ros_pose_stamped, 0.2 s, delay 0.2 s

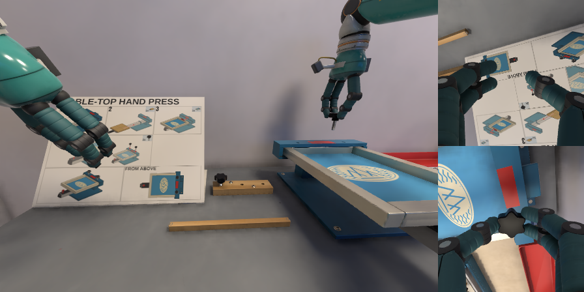R 597 -354 1042, 0 1 -100, 98 -18 -1, 25, tips 0 -21 144, 12 20 146, -12 21 146. L 431 193 996, 46 -11 -88, 36 93 7, 34, tips 0 26 145, 12 -25 146, -12 -25 146. Base. Camera 201 -5 1071, 96 -5 -29, -5 -100 0
right_pose: {position: {x: 0.5972, y: -0.3535, z: 1.0419}, orientation: {x: -0.767, y: -0.641, z: -0.003, w: 0.007}}
right_gripper: {position: 0.0249}
right_thumb: {thumb_x: 0.0000, thumb_y: -0.0214, thumb_z: 0.1445}
right_index: {index_x: 0.0115, index_y: 0.0200, index_z: 0.1462}
right_middle: {middle_x: -0.0115, middle_y: 0.0212, middle_z: 0.1460}
left_pose: {position: {x: 0.4313, y: 0.1930, z: 0.9959}, orientation: {x: 0.188, y: 0.952, z: -0.012, w: 0.242}}
left_gripper: {position: 0.0339}
left_thumb: {thumb_x: 0.0000, thumb_y: 0.0264, thumb_z: 0.1452}
left_index: {index_x: 0.0115, index_y: -0.0247, index_z: 0.1464}
left_middle: {middle_x: -0.0115, middle_y: -0.0246, middle_z: 0.1463}
base: {forward: 0.0000, left: 0.0000, turn_left: 0.000}

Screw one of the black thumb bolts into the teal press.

right_pose: {position: {x: 0.6025, y: -0.3964, z: 1.0433}, orientation: {x: -0.779, y: -0.627, z: -0.003, w: 0.003}}
right_gripper: {position: 0.0104}
right_thumb: {thumb_x: 0.0000, thumb_y: 0.0066, thumb_z: 0.1304}
right_index: {index_x: 0.0115, index_y: -0.0035, index_z: 0.1367}
right_middle: {middle_x: -0.0115, middle_y: -0.0013, middle_z: 0.1365}
left_pose: {position: {x: 0.4312, y: 0.1930, z: 0.9960}, orientation: {x: 0.188, y: 0.952, z: -0.012, w: 0.242}}
left_gripper: {position: 0.0341}
left_thumb: {thumb_x: 0.0000, thumb_y: 0.0256, thumb_z: 0.1451}
left_index: {index_x: 0.0115, index_y: -0.0244, index_z: 0.1463}
left_middle: {middle_x: -0.0115, middle_y: -0.0243, middle_z: 0.1462}
base: {forward: 0.0000, left: -0.0001, turn_left: 0.000}
